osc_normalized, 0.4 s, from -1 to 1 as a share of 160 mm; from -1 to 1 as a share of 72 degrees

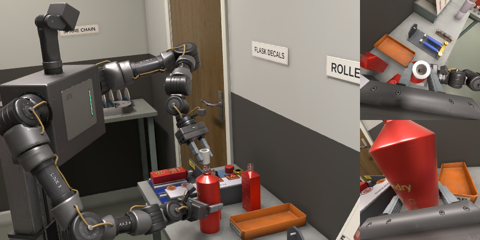R 550 107 977, 49 85 -20, 87 -50 0, 77. L 538 102 1159, 53 -36 -77, -56 -83 0, 35. Base. Camera 911 -1372 1738, -28 92 -28, 96 27 -7

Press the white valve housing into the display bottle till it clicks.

[0.000, 0.000, 0.000, 0.000, 0.000, 0.000, -0.27, 0.029, -0.018, -0.122, 0.000, 0.000, 0.000, 1.00, 0.000, 0.000, 0.000]
